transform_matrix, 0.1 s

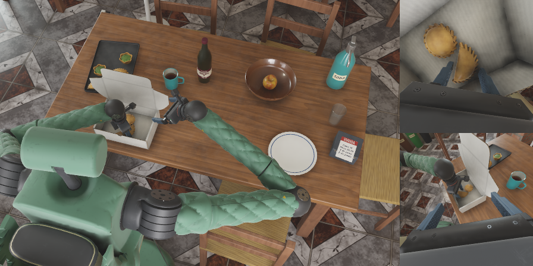R 584 -76 307, 25 75 -61, 95 -31 0, 110. L 583 136 33, 6 -6 -100, -67 -74 0, 59. Base. Camera -309 -484 1809, 48 13 -87, 27 -96 0
right matrix: 0.191 0.950 0.246 0.584 0.582 -0.311 0.751 -0.076 0.790 0.000 -0.613 0.307; gripper: 0.110
left matrix: 0.739 -0.670 0.063 0.583 -0.668 -0.742 -0.062 0.136 0.088 0.004 -0.996 0.033; gripper: 0.059
base: 0.000 0.000 0.000

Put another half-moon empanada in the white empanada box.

right matrix: 0.191 0.950 0.246 0.584 0.581 -0.311 0.752 -0.076 0.791 0.000 -0.612 0.307
left matrix: 0.736 -0.674 0.065 0.583 -0.671 -0.739 -0.062 0.140 0.090 0.002 -0.996 0.078
